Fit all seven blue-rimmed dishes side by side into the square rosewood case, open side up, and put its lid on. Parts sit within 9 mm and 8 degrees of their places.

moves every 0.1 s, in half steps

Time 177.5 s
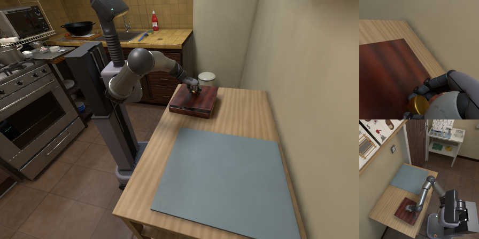C541 R518625452514599500597486480014t512526604i520552605m506553605r491536547e465553392

R496516502
R490510499
R488504497
R488500497
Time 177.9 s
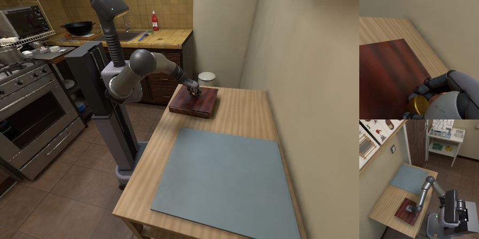C541 R517628452513599501597487480014t512526604i520552605m506553605r491536547e466554392

R490498497498500500500
R494500500496500502500
R498504502496500504500
R502506504496500506500
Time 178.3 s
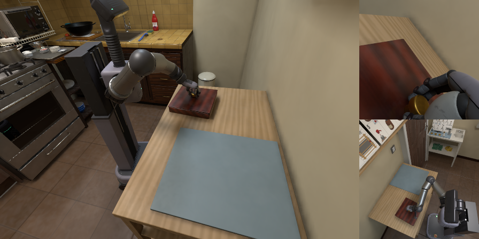C541 R516629452512599500597488480014t512526604i520552605m506553605r491536547e466554393

Rt503513496
hold
hold
hold
R498500502t502506498i499495498m500497499
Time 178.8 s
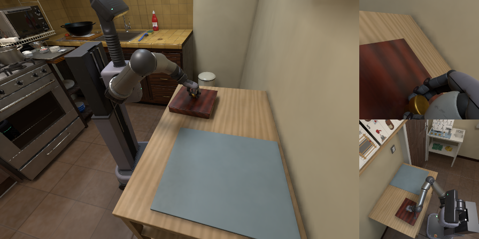C541 R517630452510599499597490480015t512526603i520553605m506553605r491536547e467554393

R498498502t500499500i500499500m500499500
Rt500498500i500502500m500502500
Rt500497500i500503500m500503500
Rt500496500i500504500m500504500
Rt500491501i500509500m500508500r500499502
Rt501486501i500511500m500511500r500499504
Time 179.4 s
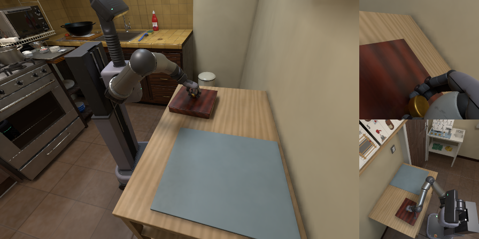C541 R517629452510599499597490480024t512521604i520558605m506558605r491536547e467554393

Rr500499504
Rt501489500m500505500r500499505
Rt501492500r500499504
R498498500t500493500r500499504
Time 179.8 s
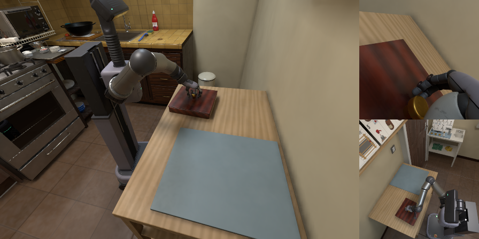C541 R517629452510599499597490480043t513511604i520566605m506567605r491535553e466554393

R498482500t500495500e494500492
R498458502e485492487
R498424502502500496500t500502500e469482482
R498400502503500490500t500505500e457474478
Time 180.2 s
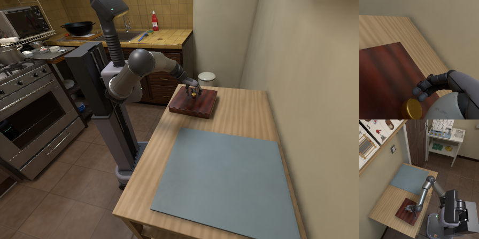C541 R517624452510599499597490480048t513506604i520566605m506567605r491534555e465553392

R496388500505500480500e449474475
R496392500508500471500t500504500
R494408500508500471500
R496428500509500475500
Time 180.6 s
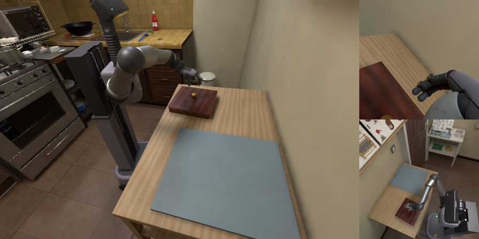C541 R516608452522597503595479479043t513511604i520566605m506567605r491534555e457549388

R496454502
hold
hold
R500498502
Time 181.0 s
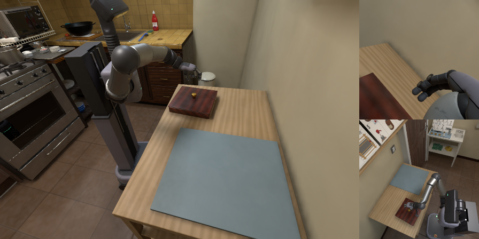C541 R516602452529596505594473479042t513512604i520566605m506567605r491534555e454548386

hold
hold
hold
hold
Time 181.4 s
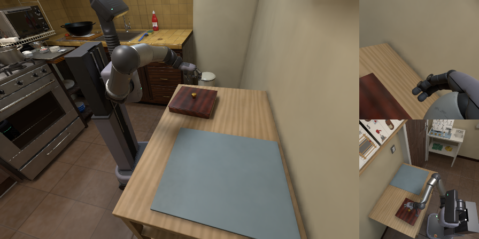C541 R516602452529596505594473479042t513512604i520566605m506567605r491534555e454548386

R500500502
hold
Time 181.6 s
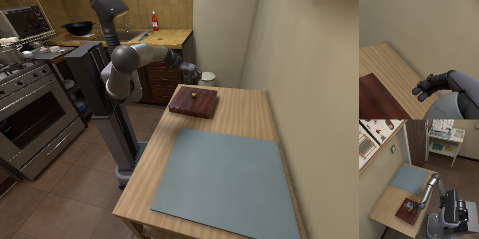C541 R516602452529596505594473479042t513512604i520566605m506567605r491534555e454548386

hold
R500500502
done
